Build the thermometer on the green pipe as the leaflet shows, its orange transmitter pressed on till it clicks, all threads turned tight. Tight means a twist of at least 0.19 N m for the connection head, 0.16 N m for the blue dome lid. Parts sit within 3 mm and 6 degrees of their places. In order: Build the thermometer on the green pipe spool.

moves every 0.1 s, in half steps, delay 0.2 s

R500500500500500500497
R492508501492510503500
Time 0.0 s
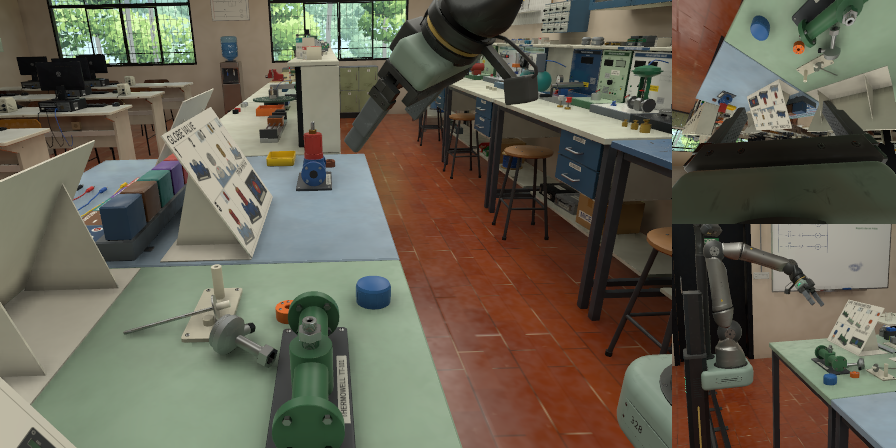C521 R513525396458572555434517427110e626464357

R480520501481524510495
R468534504468540515500
R459544504456556520494
R451550505452568522500
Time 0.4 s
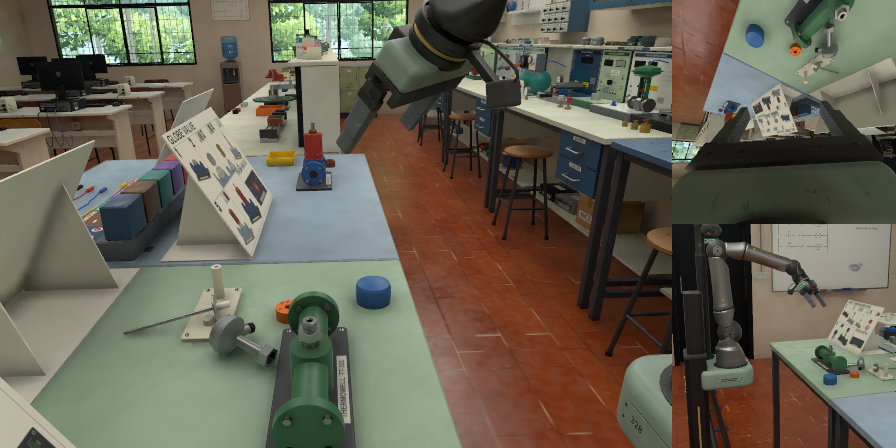C521 R510528396461576552425507435102e622463358

R446554504453572520494
R448554502456576517500
R449552504459578514494
R449552504461580511500
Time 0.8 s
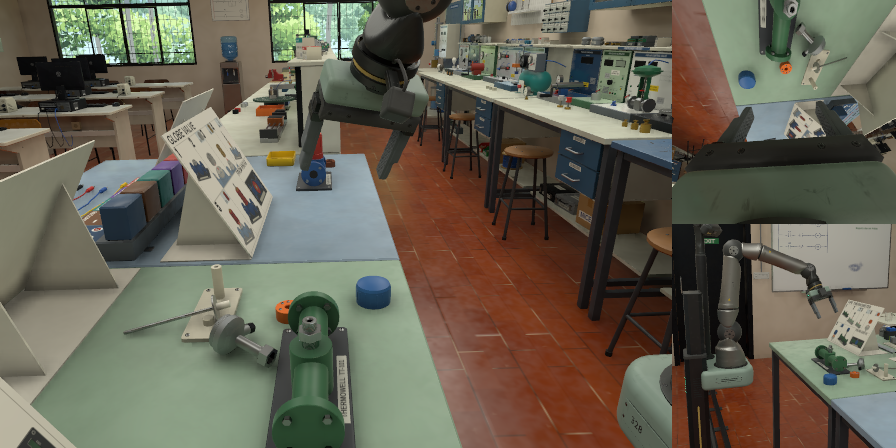C521 R498540397475589539403476492090e599464361

R449552504464582508494
R448554502466584505500
R448552505469586502495
R448552505472586499500
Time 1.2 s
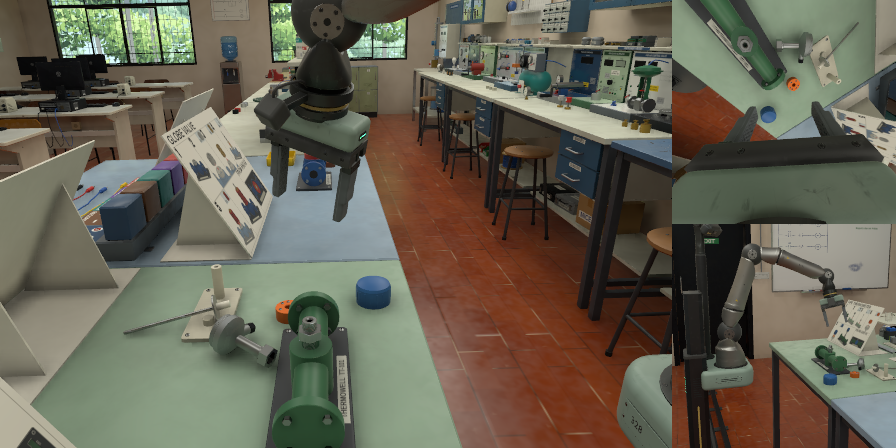C521 R488551398487596526417475549078e583467364

R449552504476586495494
R448550502481586491500
R448550502484588488494
R448550502486588485500
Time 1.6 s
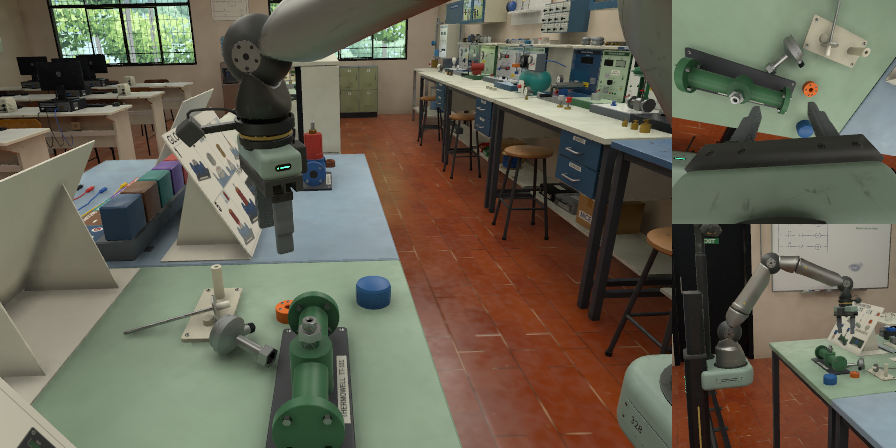C521 R477562399502600510466491594067e562478368

R449552504489588482494
R459560502492576482500
R476574498495558485497
R488568495498536490500
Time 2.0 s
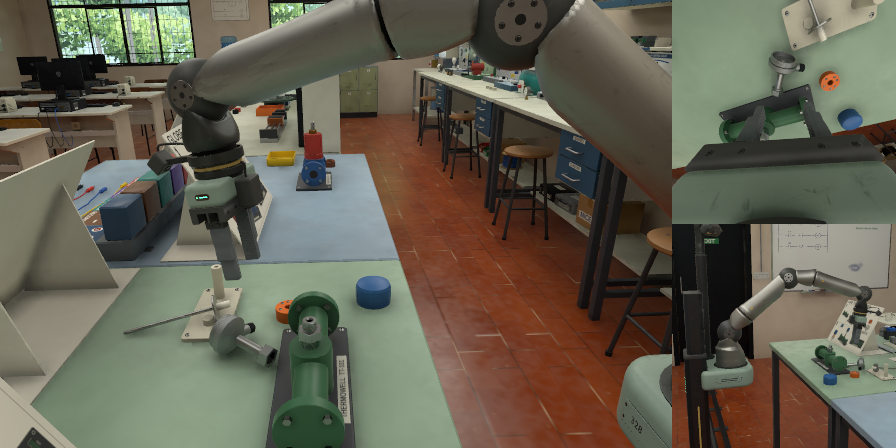C521 R465575399517598493536501593055e538500374

R500548494498514496500
R504526495
R504514498
R501508498
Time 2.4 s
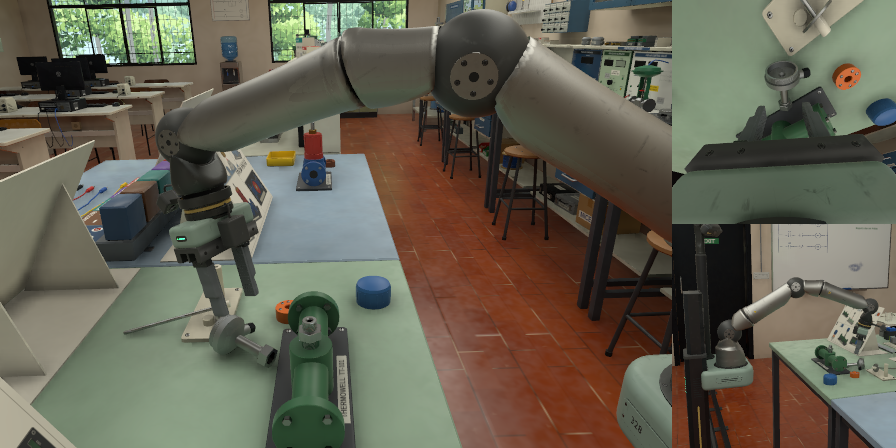C521 R464586398520597488551500586052e534506375

hold
hold
R500502500500500500494
R504516498
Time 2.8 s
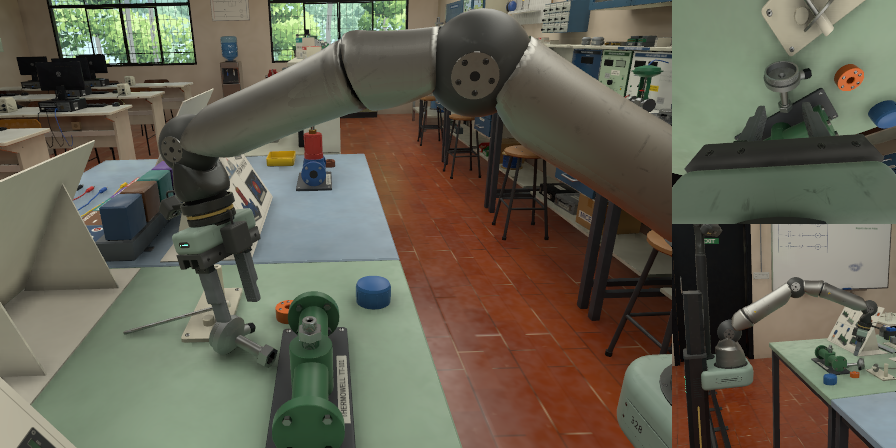C521 R464587398520597488551500586052e534506375

R507532495500502500486
R510546495
R511552494
R510546495
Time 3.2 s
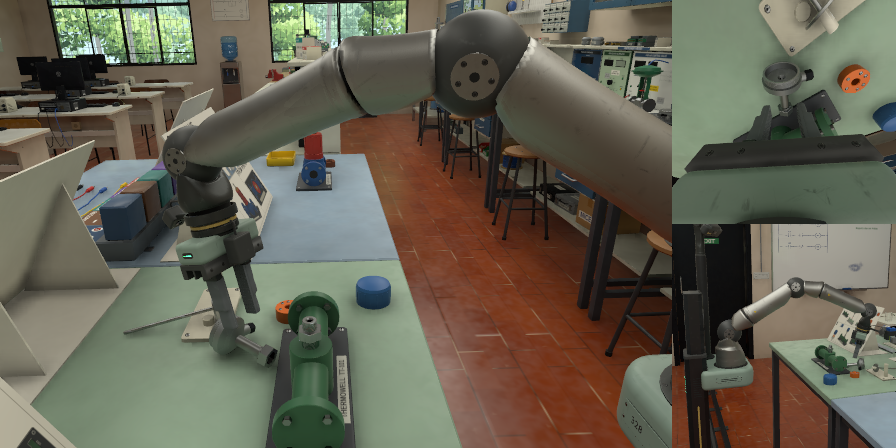C521 R465592398520597488552500586036e534506375

R508536497
R508530497
R505526497500500500497
R503516497
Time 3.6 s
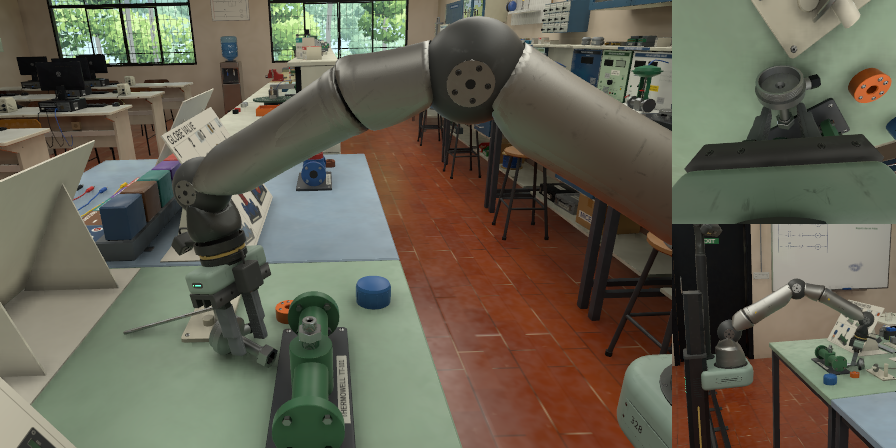C521 R467602397520597488552500586036e533508374

hold
hold
R500500500500500500473
hold
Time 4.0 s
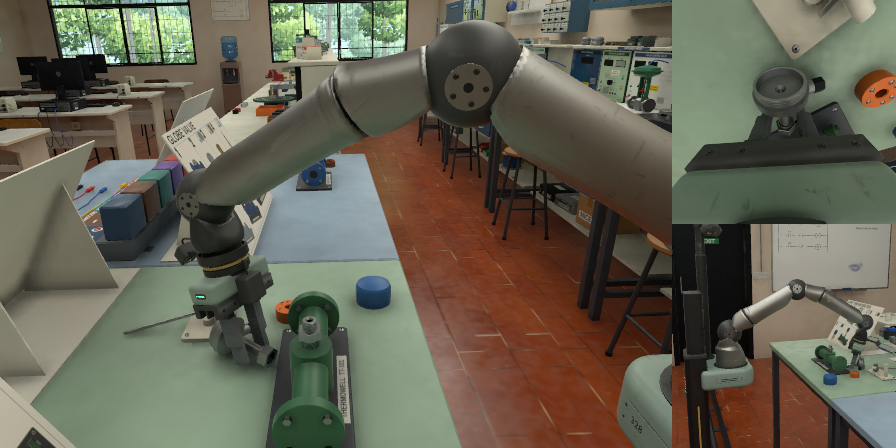C521 R468604396520597488552500586033e532509374

hold
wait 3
R500476500500498500500
R502450501502496504500
R506436500507482514500
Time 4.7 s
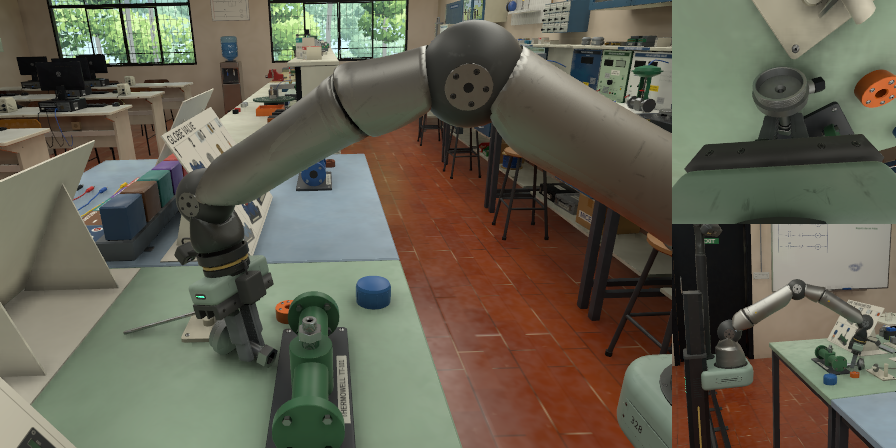C521 R468604396520597488552500586015e532509374

R510436495510468522500
R512450489512458529500
R513466491512452535500
R515474489508450536500
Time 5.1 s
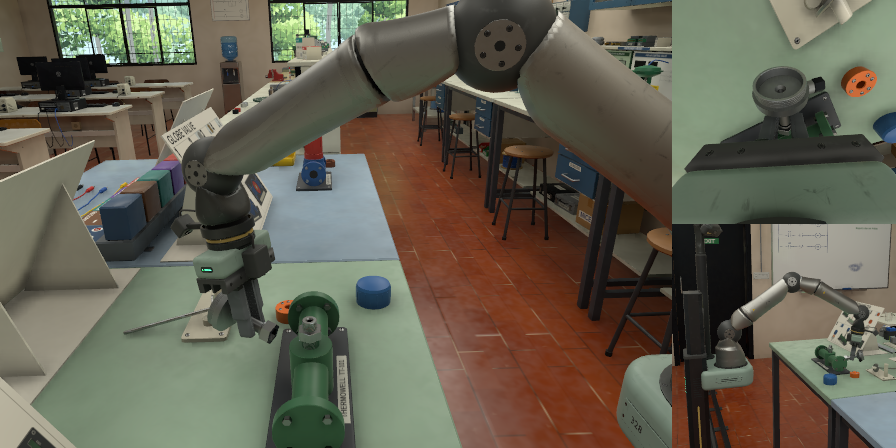C521 R469593396512599494540501592015e539498371

R515472486504450538500
R513472485501450538500
R514472483497450537500
R516472482491448537500
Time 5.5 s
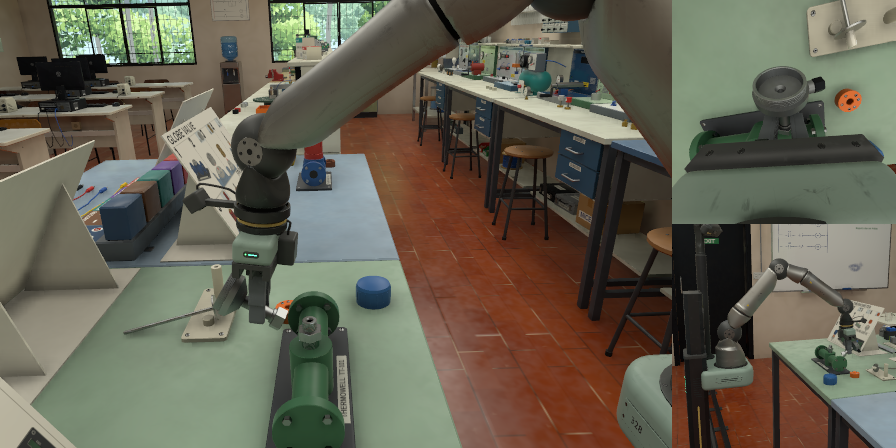C521 R472586393486599500503500600015e555483370

R517470480489450538500
R518470479486452535500
R517472478483452532500
R517472478479452530500
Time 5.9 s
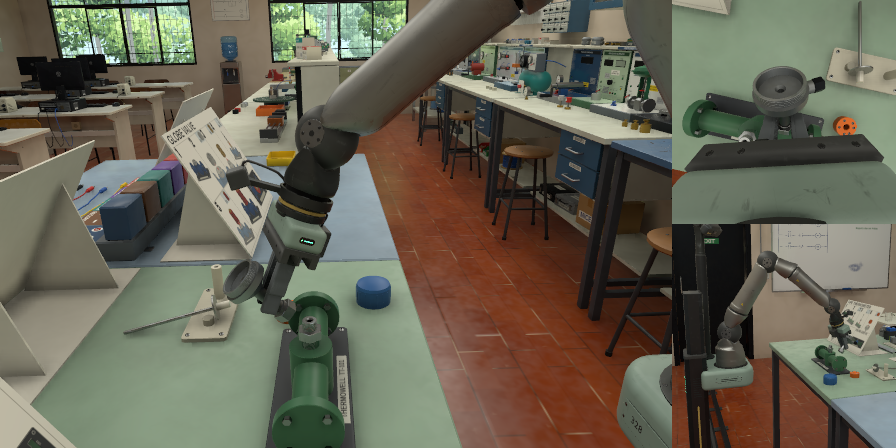C521 R475581389461591485465500594015e570475379

R518472479478454529500
R518472479476456524500e517518560
R520472477473456522500
R520472477473458519500
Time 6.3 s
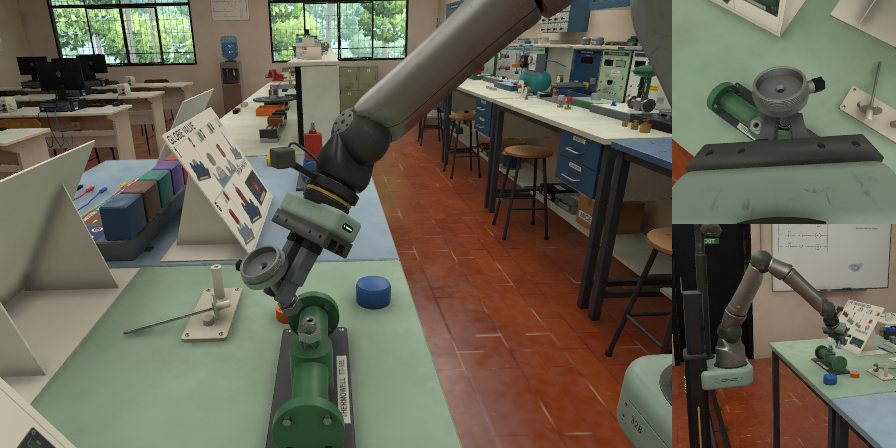C521 R479575384452577459434499575015e579476394

R521472481472460518500
R521472481471460515500
R522476484473462513500
R522484487475466510500
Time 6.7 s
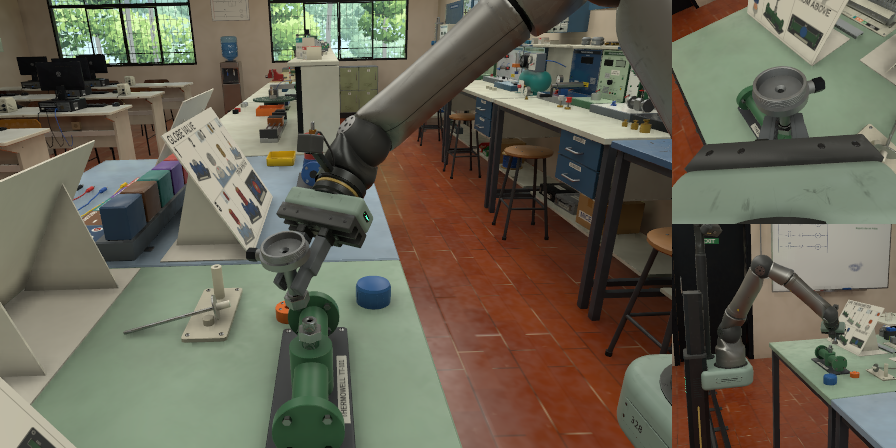C521 R484569379459560431414500551015e580481405

R518496489479472506500
R512512492487482502500
R504524495
R501522498497498500500
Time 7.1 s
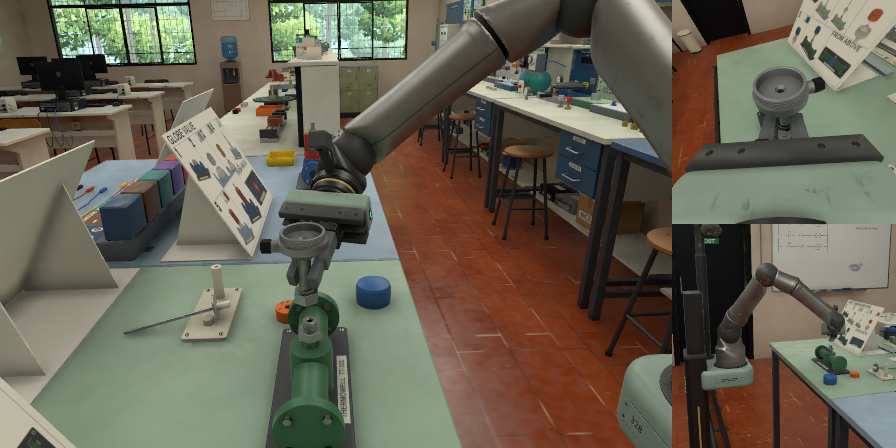C521 R488566376475543414404500528015e577490415

R500512500
hold
hold
hold
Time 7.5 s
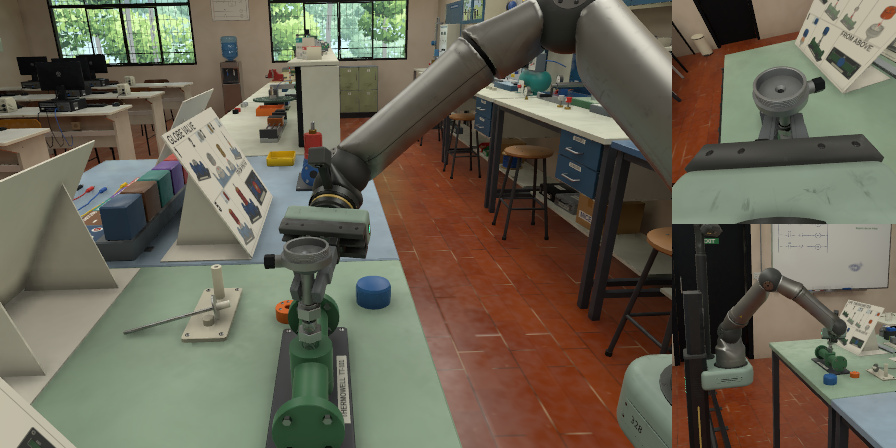C521 R489570376478541411403500524015e575493418

R500504500
R500510500
R498512499
R500510500
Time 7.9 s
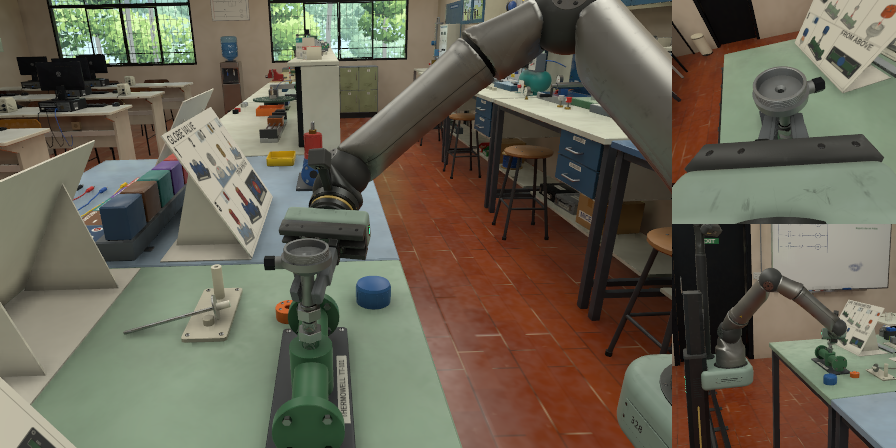C521 R489571376478541412403500524015e575494418

R500510500
R500510500
hold
hold
